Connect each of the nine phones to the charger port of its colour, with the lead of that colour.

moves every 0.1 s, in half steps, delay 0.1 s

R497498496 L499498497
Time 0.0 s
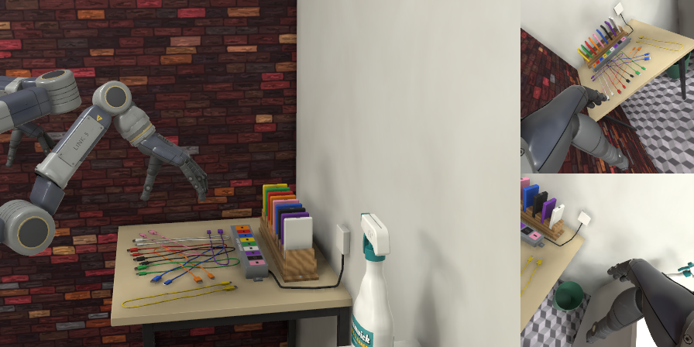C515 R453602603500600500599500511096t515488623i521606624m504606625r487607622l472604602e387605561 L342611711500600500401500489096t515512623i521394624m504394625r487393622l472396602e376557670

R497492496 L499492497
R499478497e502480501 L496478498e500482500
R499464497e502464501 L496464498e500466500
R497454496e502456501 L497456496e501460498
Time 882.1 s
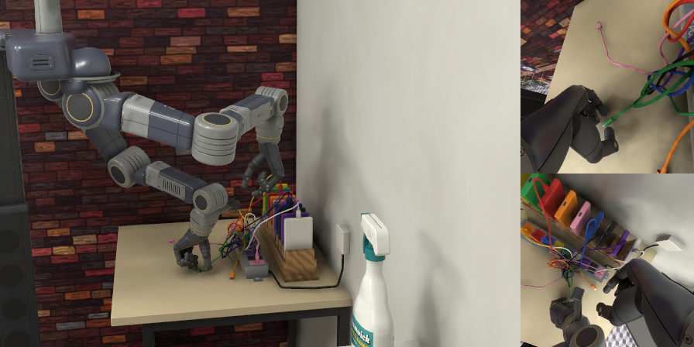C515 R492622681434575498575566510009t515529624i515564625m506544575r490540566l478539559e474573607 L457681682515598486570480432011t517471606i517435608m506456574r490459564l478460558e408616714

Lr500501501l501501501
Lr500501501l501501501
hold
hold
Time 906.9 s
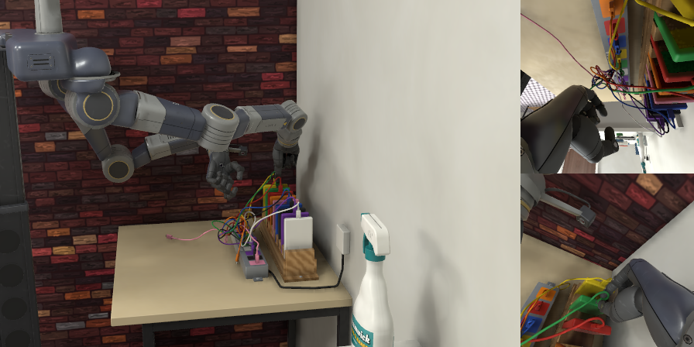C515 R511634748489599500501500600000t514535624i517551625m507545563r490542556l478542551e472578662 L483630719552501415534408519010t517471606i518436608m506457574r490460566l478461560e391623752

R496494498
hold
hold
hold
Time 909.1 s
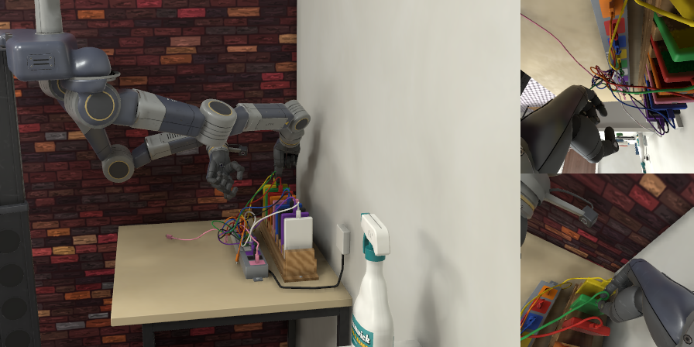C515 R511634748487599499496501600000t514535624i517551625m507545563r490542556l478542551e470576666 L483630719552501415534408519010t517471606i518436608m506457574r490460566l478461560e391623752

R497504496
hold
hold
hold
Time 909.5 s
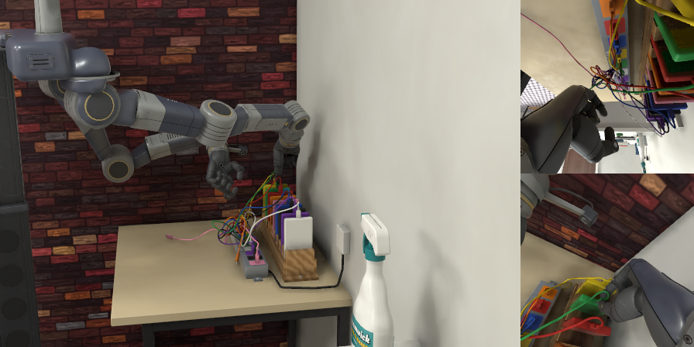C515 R511634748488599499497501600000t514535624i517551625m507545563r490542556l478542551e470577666 L483630719552501415534408519010t517471606i518436608m506457574r490460566l478461560e391623752

R497504496t503516495i503485494r500501500
R497506496
R497506496500502500500
R497508496502504501500
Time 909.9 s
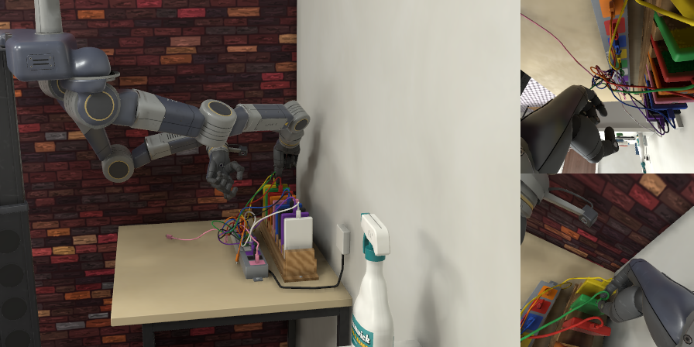C515 R511634748488599499497501600000t514535624i517550625m507545563r490543556l478542551e470577666 L483630719552501415534408519010t517471606i518436608m506457574r490460566l478461560e391623752

hold
R498510495502502501500
hold
hold
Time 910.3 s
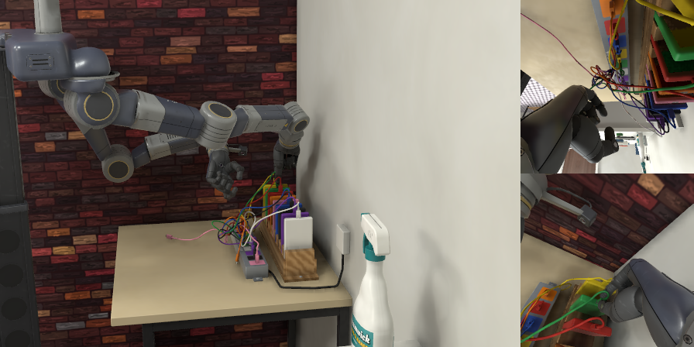C515 R511634748487599501498499600000t514535624i517550625m507545563r490543556l478542551e470578665 L483630719552501415534408519010t517471606i518436608m506457574r490460566l478461560e391623752

hold
R497510496500502500500t503520493i503482492
Ri503481492
R498512495503502499500
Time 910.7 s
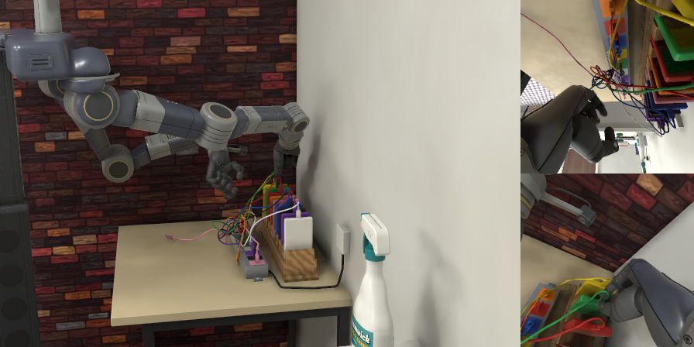C515 R511634749487599501499499600000t514535624i517550625m507545563r490543556l478542551e470578664 L483630719552501415534408519010t517471606i518436608m506457574r490460566l478461560e391623752

R496514494503504499500t504520493
R499514493502504501500
R499516493
R498516495500502500500
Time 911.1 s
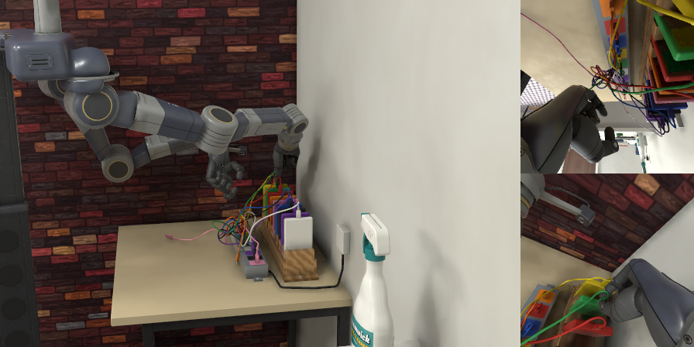C515 R511635748487599504502496600000t514535624i518549625m507545563r490543556l478542551e471580661 L483630719552501415534408519010t517471606i518436608m506457574r490460566l478461560e391623752

hold
hold
R500514496499504502500
R500514496499508502500
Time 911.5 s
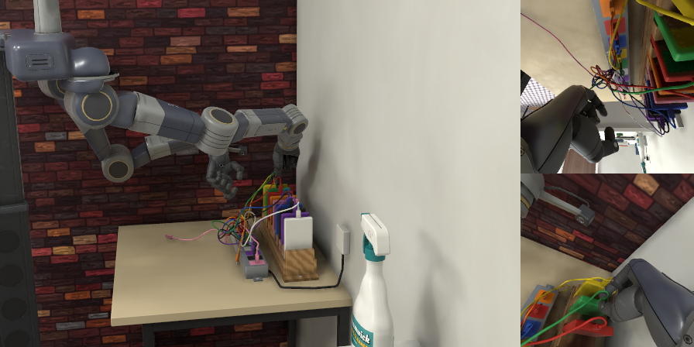C515 R511635748487599504503496600000t514535624i518549625m507545563r490543556l478542551e471580661 L483630719552501415534408519010t517471606i518436608m506457574r490460566l478461560e392623752

R500514496500510500500
R500516496500510500500t505521493
R498516495500510500500
R501516494
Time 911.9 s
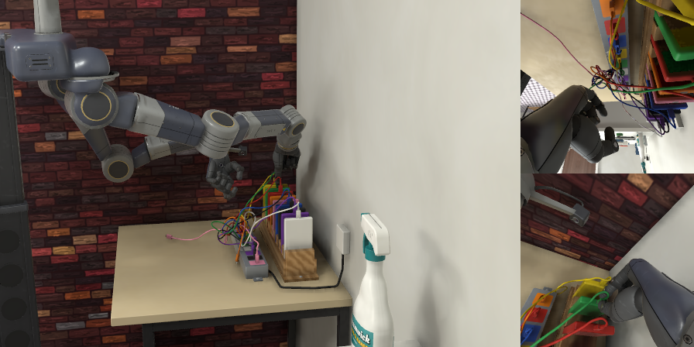C515 R511635748487599506510495599000t514535624i518549625m507545563r490543556l478542551e472582658 L483630719552501415534408519010t517471606i518436608m506457574r490460566l478461560e392623752

R501516494500504500500
hold
hold
R500516496496500500500t506523492
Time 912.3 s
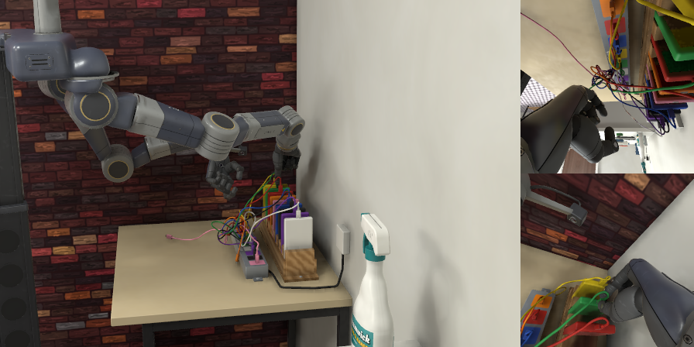C515 R511635748487599507512495599000t514534624i518549625m507545563r490543556l478542551e472583656 L483630719552501415534408519010t517471606i518436608m506457574r490460566l478461560e392623752

R501516498494500499500t506524491i502481491
R501518498494500499500
R499518497494500499500t506524491
R501520494e497498501
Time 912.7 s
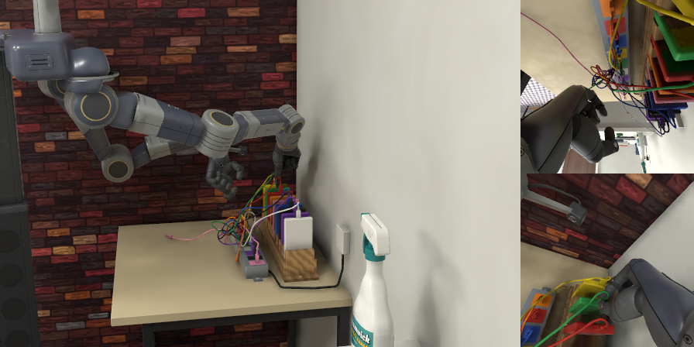C515 R511635749487599504512497599000t514534624i518549625m507545563r490543556l478542551e472581658 L483630719552501415534408519010t517471606i518436608m506457574r490460566l478461560e392623752

R501520494500502500500e499504493
L501500498
R501520494498502499500
hold
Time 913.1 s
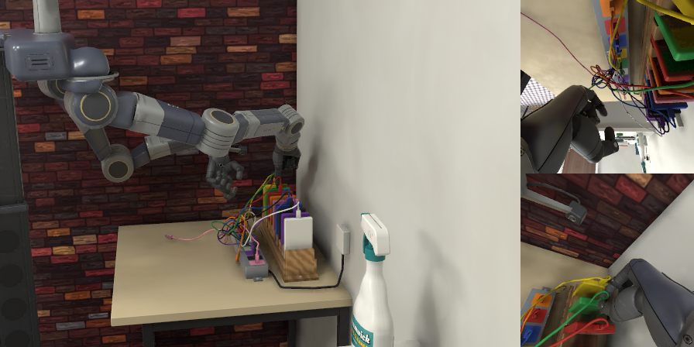C515 R511635748488599504513497599000t514534624i518549625m507545563r490543556l478542551e472581658 L483630719552501415534408519010t517471606i518436608m506457574r490460566l478461560e392623752

hold
R501520494498498499500t507526490i503479490
R501522494i503478489 L500500500
R500522496497498501500t507527489
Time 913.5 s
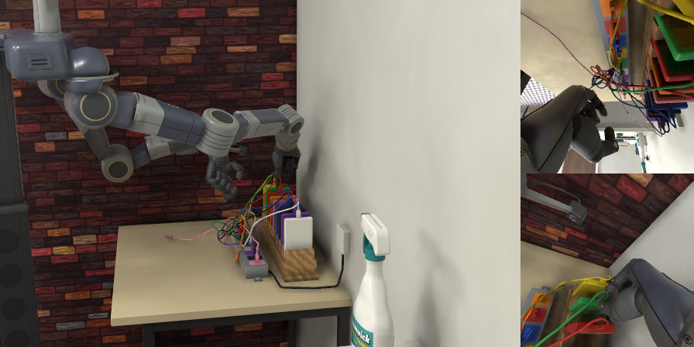C515 R511635748488599504512498599000t514534624i518549625m507545563r490543556l478542551e472581658 L483630719552501415534408519010t517471606i518436608m506457574r490460566l478461560e392623752

R500522496496498500500t503526490i504476488
R501522494497498501500
R501522494500498500500
R501520494500500500500
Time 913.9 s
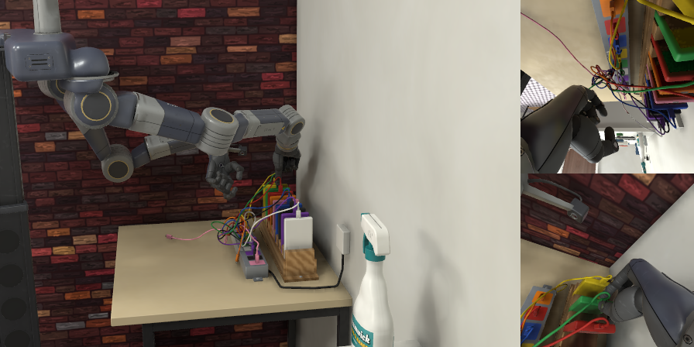C515 R511636748487599503511499599000t513534624i518548625m507545563r490543556l478542551e472580659 L483630719552501415534408519010t517471606i518436608m506457574r490460566l478461560e392623752

hold
R499518493
hold
hold
R500514496t505524491i504480490
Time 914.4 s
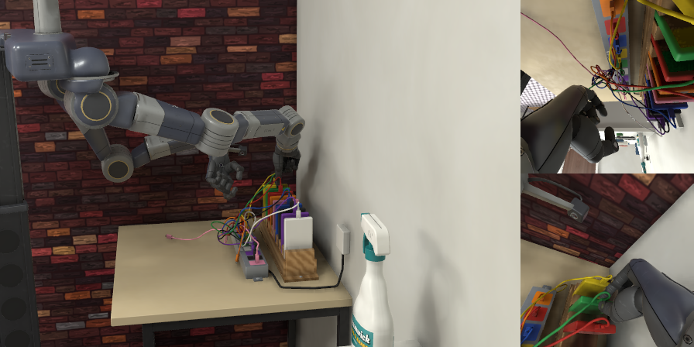C515 R511636748488599503511498599000t513534624i518548625m507545563r490543556l478542551e472581659 L483630719552501415534408519010t517471606i518436608m506457574r490460566l478461560e392623752

R500510496t505522492i503482491
R500506496498500499500t505521493i503483492
R497504496t505520494i503484493
R497500496t504519494
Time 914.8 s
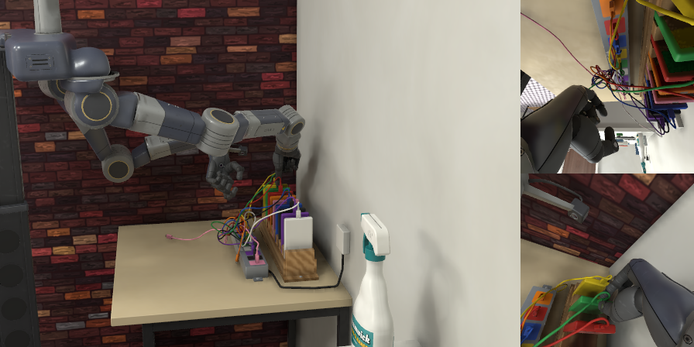C515 R511636748488599502511499599000t513534624i517549625m507545563r490543556l478542551e472581659 L483630719552501415534408519010t517471606i518436608m506457574r490460566l478461560e392623752

R497498496t504518494i502485493
hold
hold
Rt503517494
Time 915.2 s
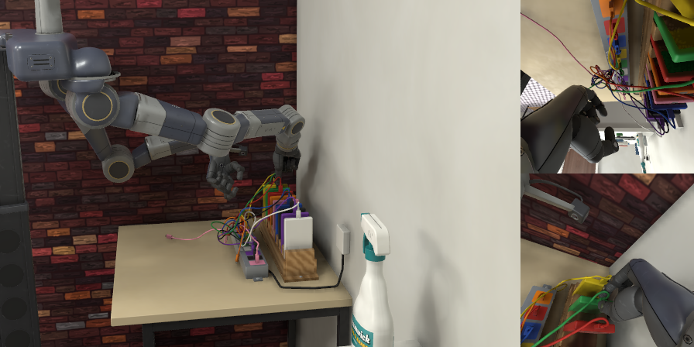C515 R512636748488599502511499599000t514535625i521549625m507545563r490543556l478542551e472581658 L483630719552501415534408519010t517471606i518436608m506457574r490460566l478461560e391623752

hold
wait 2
Rt501508498i498491497
Rt500499500i500499500
Rt500498500i501501500
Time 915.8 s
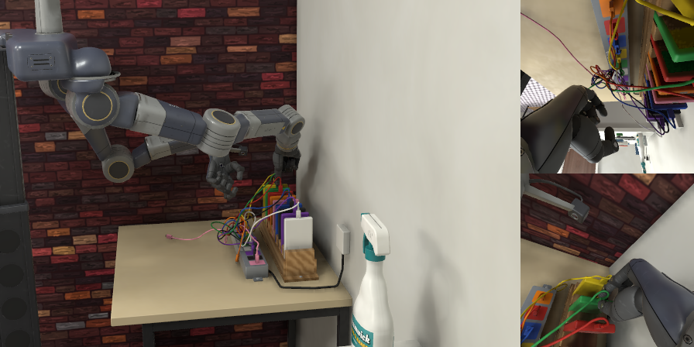C515 R511636748488599502511499599000t514534625i520550625m507545563r490543556l478542551e472581658 L483630719552501415534408519010t517471606i518436608m506457574r490460566l478461560e391623752

Rt501498500i502503500
Rt501498500i501505500
Rt501494499i500514500m500499503r500499502l500499501
Rt501492499i498520499m500500506r500500504l501497503
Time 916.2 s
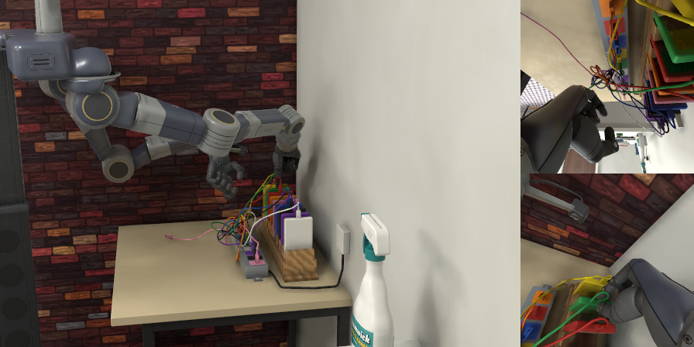C515 R511636748488599502511499599002t514530625i521550625m507545563r490543556l478542551e472581658 L483630719552501415534408519010t517471606i518436608m506457574r490460566l478461560e391623752

Rt501495500i496515499m500500506r500499504l501498505
Rt501500500i494508499m500500506r500497504l500499504
Rt500503500i494503500m500499505r500497504l500500502
R498498499t500504500i495502500m500499504r500499505l500500503
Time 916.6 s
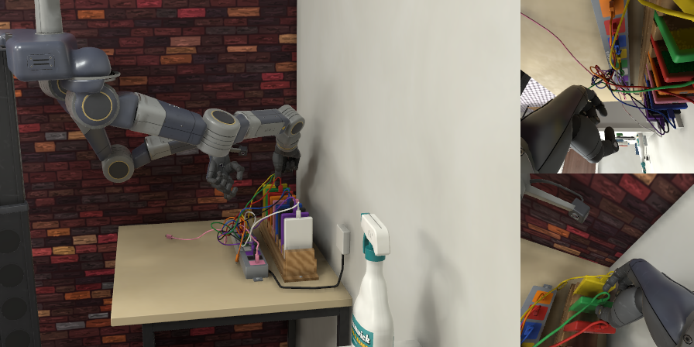C515 R511636748488599502511499599014t515526624i517566625m507544571r490541561l478540555e472581658 L483630719552501415534408519010t517471606i518436608m506457574r490460566l478461560e391623752

Ri497501500m499500502
Ri500498500m499500502r500500502l500500503
Ri500498500r500500501
Rt500499500m500500501
R497496496
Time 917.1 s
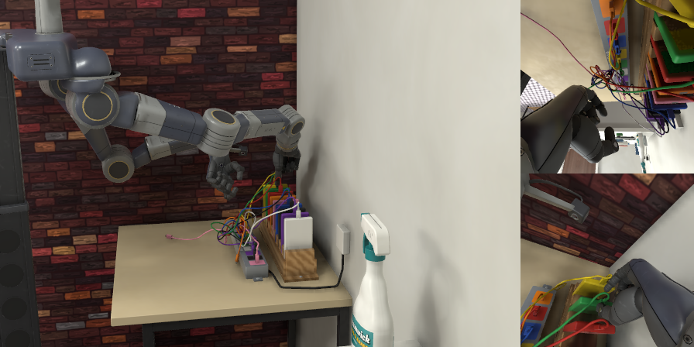C515 R511636748488599502511499599011t515529624i515567625m506543574r490540565l478539559e472581658 L483630719552501415534408519010t517471606i518436608m506457574r490460566l478461560e391623752

R496494498i500499500
R496490498
R496486498
R497482496
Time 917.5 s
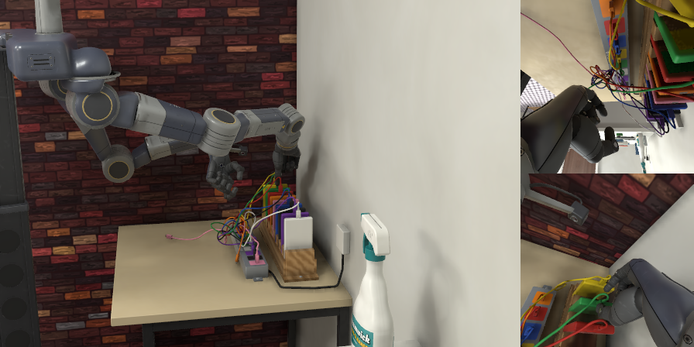C515 R511635748488599502511499599011t515528624i515566625m506543574r490540566l478539559e472580658 L483630719552501415534408519010t517471606i518436608m506457574r490460566l478461560e391623752

R497484496
hold
hold
hold
R498474499t500502500i500499500 Li500499500
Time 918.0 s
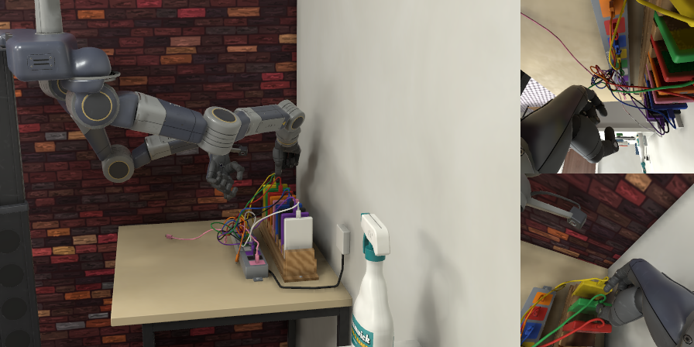C515 R511633748488599502511499599011t515528624i515566625m506543574r490540566l478539559e473579657 L483630719552501415534408519010t517471606i518436608m506457574r490460566l478461560e391623752

R496450498499502502500t501507499i501494499m500500499r500500499l501500499 L496498498503500499500
R490454493497508507500t500502500i500499500m500501500r499500500l501500501 L487498498511498496500
R483470485495518515500t501506499i501494499m500500499r500500499l500500499 L475504501522496491500
R474478472492530527500t499497501i499501501m500500501r500500501l500500501e511492472 L457526506537496482500
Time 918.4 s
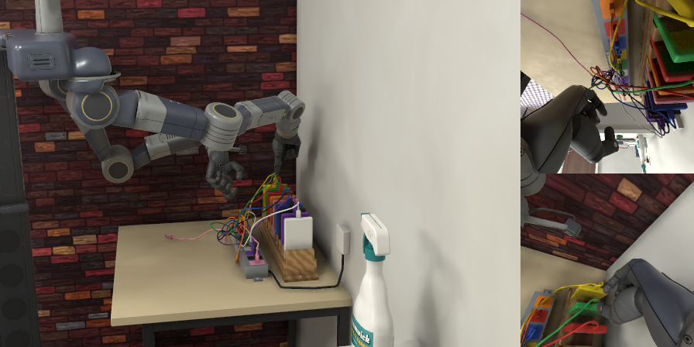C515 R511626748486599501514500599006t516532624i516563625m506543574r490540565l479539559e474577657 L482630719553504415533407516010t517471606i518435608m506457574r490460566l478461560e390623751

R466482464488540534500e513492464 L442546510551500478500
R459486456485544537500e511500459 L433554515553506477500
R455492454485546537500t500498500i500501500e509504453 L429558519553514481500
R453498451485546537500 L430556526553524487500
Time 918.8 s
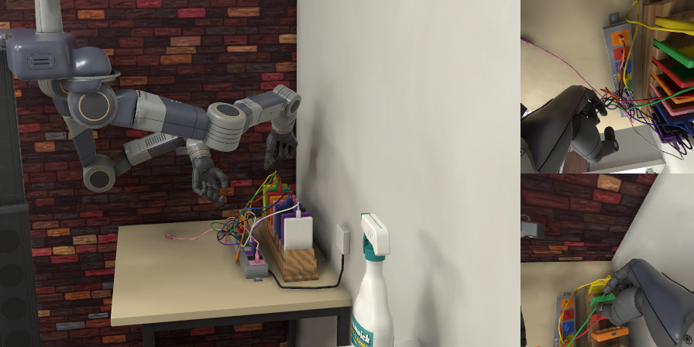C515 R503621741464593500538515591008t515530625i515564626m506543574r490540566l479539560e477576648 L471640722555523420518403484010t517471606i518435608m506457574r490460566l478461560e376630745

R451502450485546537500 L433552530551532496500
R450508447483546536500 L436546532549534504500
R449512445484548534500e498516439 L438540532547534509500
R445516443483548532500e494516437 L441534531546534515500
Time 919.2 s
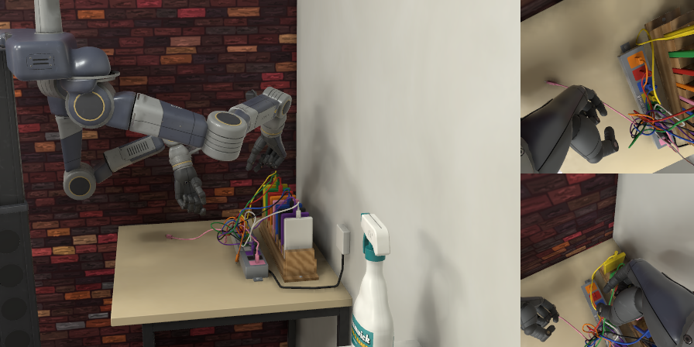C515 R492622730441581507560538571009t515529625i515564625m506543574r490540566l479539560e477579635 L456652728540551424506416447010t517471606i518435608m506457574r490460566l478461560e366632737

R444522440483548532500e490520438 L445528531549534519500
R443526439481548531500 L450524531550532520500
R444530440479548530500 L450524531550530521500
R444534442475546528500 L450522529550530521500
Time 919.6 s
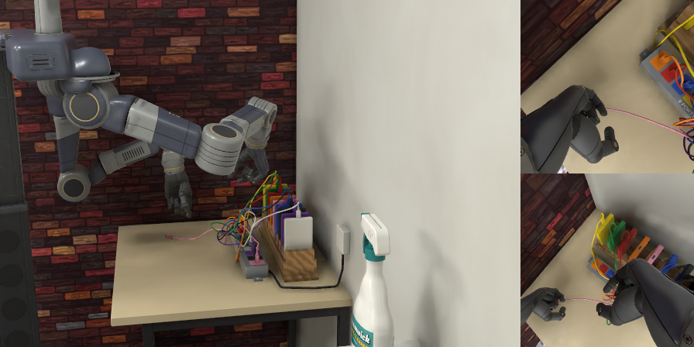C515 R480626718429567521569560540009t515529625i515564625m506543574r490540566l479539560e475583620 L443660736514579440498440420010t517471606i518435608m506457574r490460566l478461560e363633735

R444536442475546530500e480518455 L452520530550530520500
R447538444475546530500e479516457 L454520531551528518500
R452540448474546527500 L455520529551528518500
R462532460478538523500 L458524528552528516500
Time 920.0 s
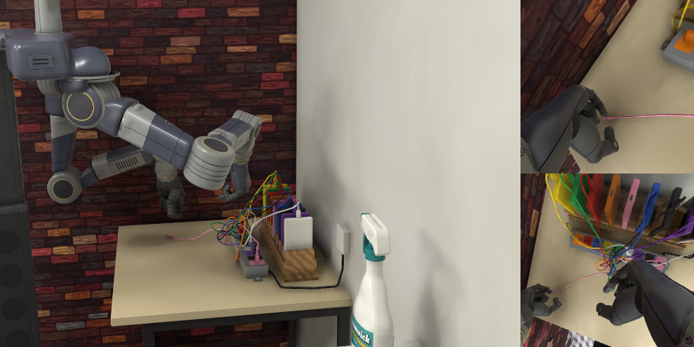C515 R468633706426556536562579504009t515529625i515564625m506543574r490540566l479539560e470588609 L432665744491596473485472405010t517471606i518435608m506457574r490460566l478461560e358633729

R475522473485526517500 L463526527552526516500
R488510488491514509500 L473528520541520511500
R495502497 L483528512528514507500
L490520506514506502500
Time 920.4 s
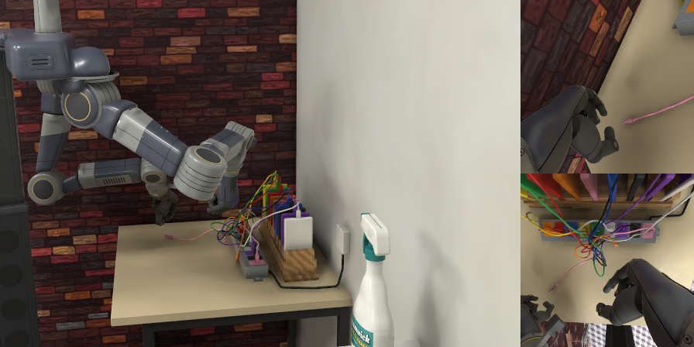C515 R463638700427551546549585482009t515529625i515564625m506543574r490540566l479539560e467591605 L424671751478597511468503405010t517471606i518435608m506457574r490460566l478461560e348631719

R499500502
hold
hold
hold
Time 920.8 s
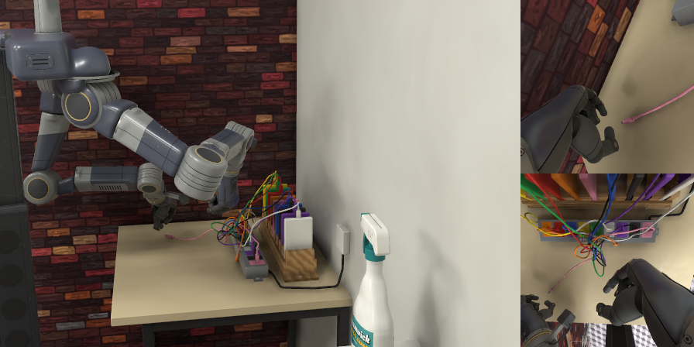C515 R463639700427552546549585482009t515529625i515564625m506543574r490540566l479539560e467591605 L423673752478596517465509407010t517471606i518435608m506457574r490460566l478461560e346631717

hold
L497498501
R497500501 L498498504
hold
L497500501502500501500
hold
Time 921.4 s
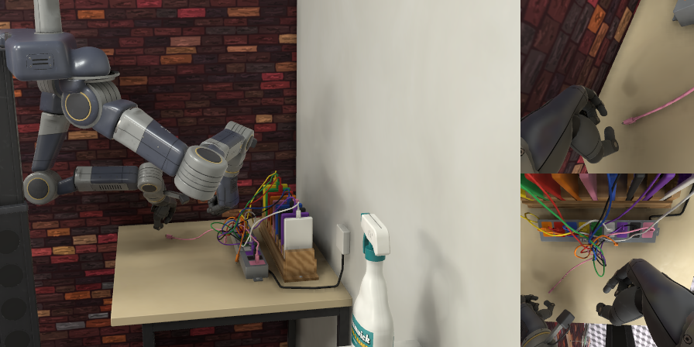C515 R463639700427552546549585482009t515529625i515564625m506543574r490540566l479539560e467591605 L423673752478596517465509407010t517471606i518435608m506457574r490460566l478461560e346631717

hold
L503506499494506495500t500499500i500501500
L506514496487514489500t500496499i500504499m500500498r500500498l501499498
L507518495485516489500t500499500i500501500m499500500r499500500l501500500
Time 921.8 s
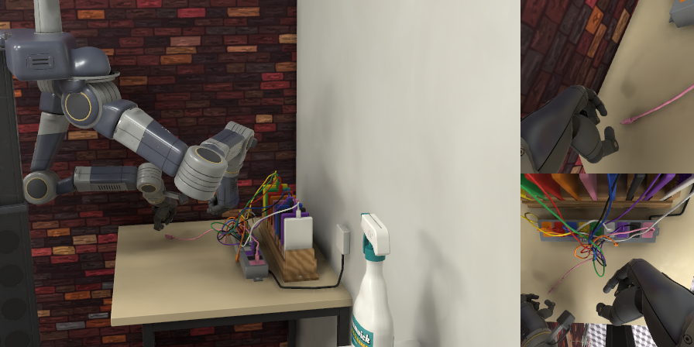C515 R463639700427552546549585482009t515529625i515564625m506543574r490540566l479539560e467591605 L424674752480597516462507408010t517470606i518435608m506457574r490460566l478461560e345630716

L508516493485518489500t500497499i500503499m500500499r500500499l501499499
L508518493485518489500t500501500i500500501m500500501r500500501l500500501
L507518495487516489500
L504516497493510492500t500502501
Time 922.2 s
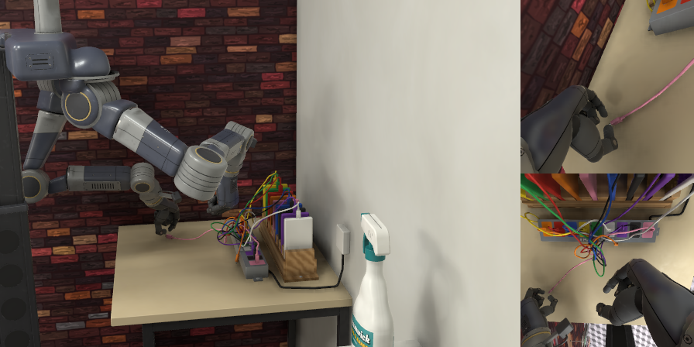C515 R463639700427552546549585482009t515529625i515564625m506543574r490540566l479539560e467591605 L426678750489599507451501413007t517468606i518437608m506457573r490460565l479461559e341628711

L500516500
L498514499
L498510499
hold
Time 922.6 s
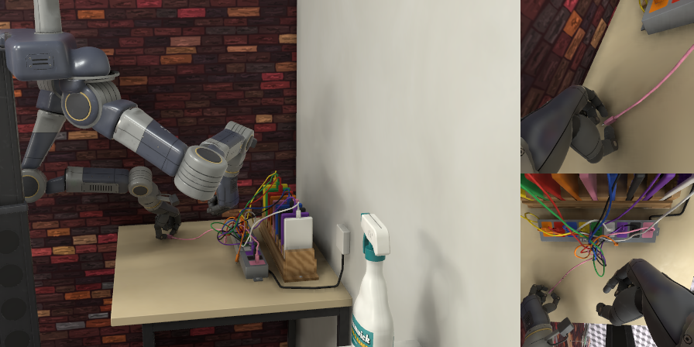C515 R463639700427552546549585482009t515529625i515564625m506543574r490540566l479539560e467591605 L427682750492600505448500414008t517470606i518437608m506457574r490460566l479461560e339627709

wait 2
Lt500495500i500505500
hold
Li501506500
Lt500498500i501506500
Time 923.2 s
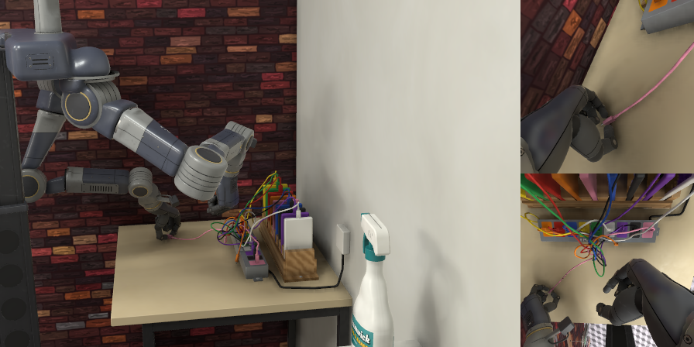C515 R463639700427552546549585482009t515529625i515564625m506543574r490540566l479539560e467591605 L427682750492600505448500414003t517466607i518440608m506457574r490460566l479461560e339627709

Li501505500
Lt500499500i500505500
Lt500502499i500501499
Lt500499498i500502498r500500499l500500499
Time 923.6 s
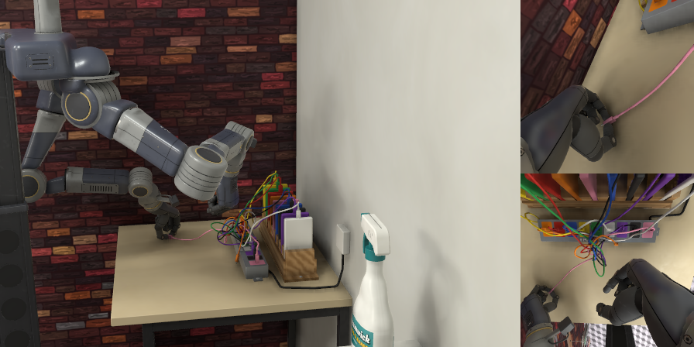C515 R463639700427552546549585482009t515529625i515564625m506543574r490540566l479539560e467591605 L427682750492600505448500414000t517465607i519445609m506457574r490460566l479461560e339627709

Lt501496497i501504497m500500497r500500497l501500497
hold
Lt501495499i501505498m500500497r500500497
Lm500500497r500500497l501500497
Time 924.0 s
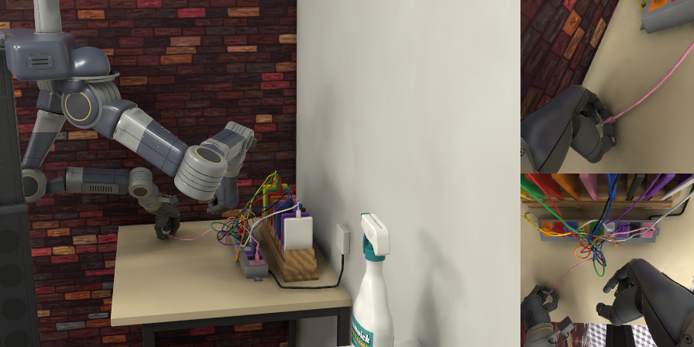C515 R463639700427552546549585482009t515529625i515564625m506543574r490540566l479539560e467591605 L427682750492600505448500414000t518464605i519446607m506457572r490460564l479461557e339627709

Li501505498m500500497
Lt500495498m500500497r500500497
Li501506497m500500497r500500497l500500498
hold
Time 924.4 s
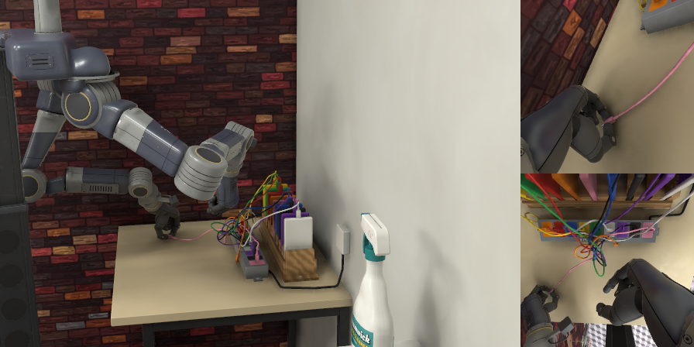C515 R463639700427552546549585482009t515529625i515564625m506543574r490540566l479539560e467591605 L427682750492600505448500414000t518464606i519447608m506457568r490460561l479461555e339627709

Lm500500497r500499497l500499498
hold
hold
Rt500495500i500505500 L497498501m500499498r499499499l500499499
L497494501t501494497
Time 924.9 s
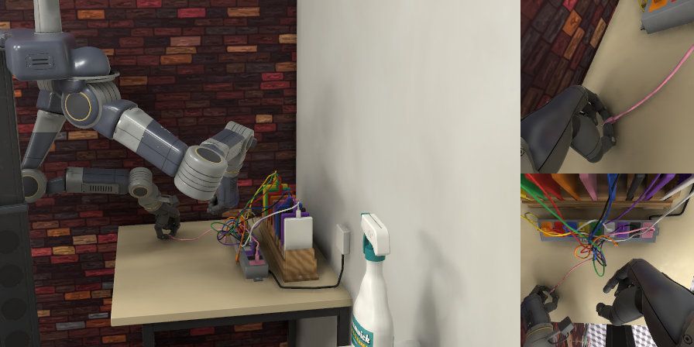C515 R463639700427552546549585482010t515529625i515564625m506543574r490540566l479539560e467591605 L427682750492600505448500414000t517464606i519447608m506457564r490459557l479460552e339627709

L498488499i501506496r500499499l500499499
L498482499m500499499r500498499
L498474499
R496500498499500502500 L498468499
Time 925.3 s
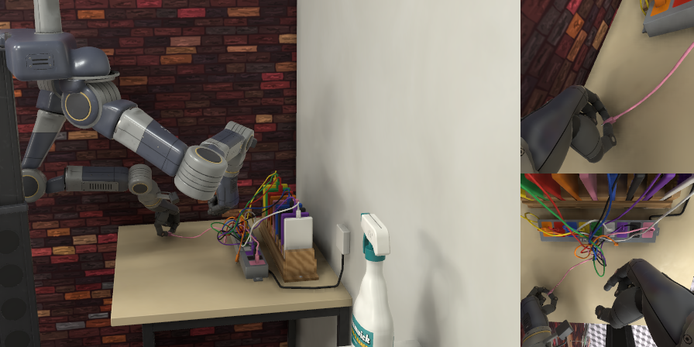C515 R463639700427552546549585482017t515524625i515569625m506543575r490540566l479539560e467591605 L427679750492600505449500414000t518464606i519447608m506455563r490458556l478459551e339627709

R485510486501500507500 L500468491495498502500
R470522470501500512500 L502470481487496505500
R454536443500500518500e459526452 L506476469471492510500
R442544426500500522500e443530437 L507484461453488515500
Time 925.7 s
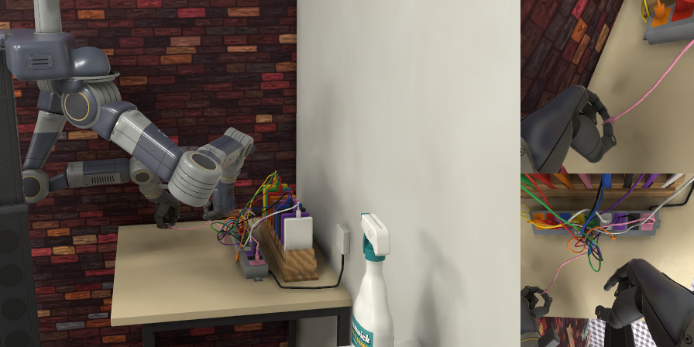C515 R458642696424547546544588482017t515524625i515569625m506543575r490540566l479539560e464594602 L427673746489599498450493413000t518464606i519447608m506455562r490457556l478459551e341628711

R443540439504498520500e443530448 L510488456445486518500
R452530466505498513500e458524471 L510490452443488517500
R473518487501498507500 L510490447442492514500
L511490441441494512500
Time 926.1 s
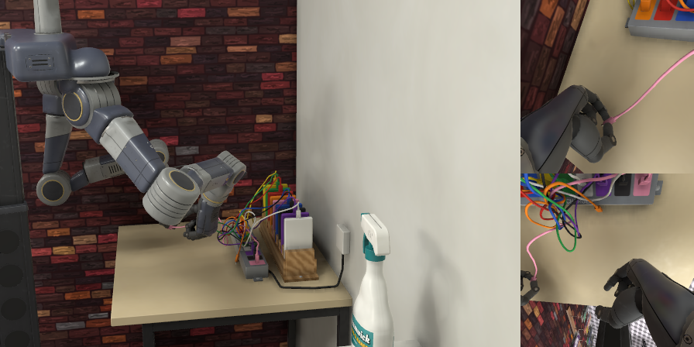C515 R448650685419535547532594485017t515524625i515569625m506543575r490540566l479539560e453600592 L430670734480589458461454420000t518464606i519447608m506455562r490457556l478459551e353633722

L512486428444494506500
R498498499 L513482417444496502500
L515474408445500500500
L517470404445506500500
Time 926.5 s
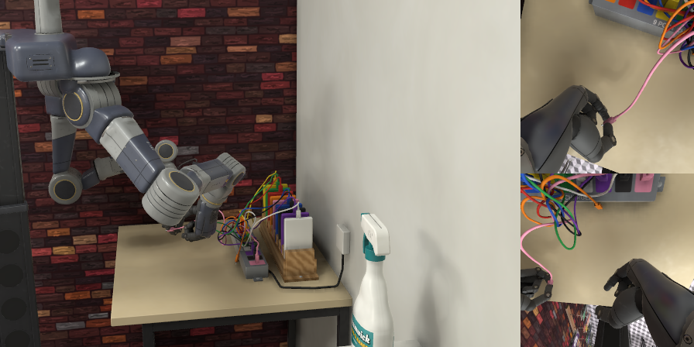C515 R447650685418535546532594485017t515524625i515569625m506543575r490540566l479539560e452600592 L432665717478563426466423446000t518464606i519447608m506455562r490457556l478459551e359633729

L519468409446514505500
L517470422449520509500
L513476444458522509500
L509484467470518508500
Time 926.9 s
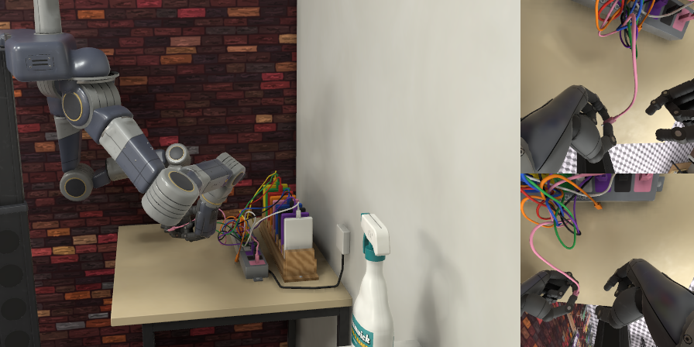C515 R447650685418535546532594485017t515524625i515569625m506543575r490540566l479539560e452600591 L436658698465530411466408482000t518464606i519447608m506455562r490457556l478459551e365633737

L505492485482510505500
hold
hold
hold
